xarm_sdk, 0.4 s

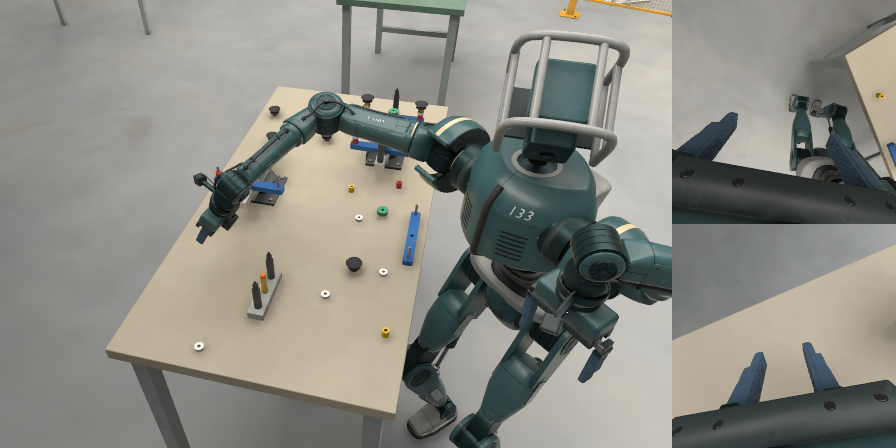R 589 -487 115, 27 -42 -87, -83 -56 1, 46. L 289 300 344, 0 0 -100, 0 -100 0, 110. Base. Camera 858 547 1065, -40 -63 -67, -85 53 1
right.set_servo_cartesian([588.6, -487.3, 114.9, 179.5, -30.1, -55.8])
right.set_gripper_position(353)
left.set_servo_cartesian([289.1, 299.8, 343.9, -180.0, 0.0, 0.0])
left.set_gripper_position(850)
base.move(0.0, 0.0, 0.0)

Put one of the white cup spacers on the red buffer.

right.set_servo_cartesian([638.7, -399.5, 90.3, 179.8, -29.9, -39.0])
left.set_servo_cartesian([289.1, 299.9, 343.6, -180.0, 0.0, 0.0])
base.move(-0.1, 0.0, 0.0)
